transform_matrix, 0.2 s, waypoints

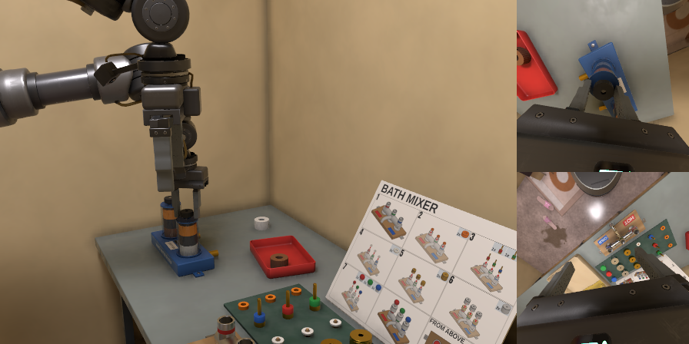R 525 -49 426, 0 0 -100, 0 100 0, 110. L 473 536 149, 0 0 -100, -97 23 0, 42. Base. Camera 630 -770 623, 2 96 -27, 100 -3 -2
right matrix: -1.000 0.000 0.000 0.525 0.000 1.000 0.000 -0.049 0.000 0.000 -1.000 0.426; gripper: 0.110
left matrix: -0.232 -0.973 0.000 0.473 -0.973 0.232 0.000 0.536 0.000 0.000 -1.000 0.149; gripper: 0.042
base: 0.000 0.000 0.000

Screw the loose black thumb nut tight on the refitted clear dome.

right matrix: -1.000 0.000 0.000 0.525 0.000 1.000 0.000 -0.050 0.000 0.000 -1.000 0.427
left matrix: 0.277 -0.961 0.000 0.472 -0.961 -0.277 0.000 0.536 0.000 0.000 -1.000 0.150; gripper: 0.047
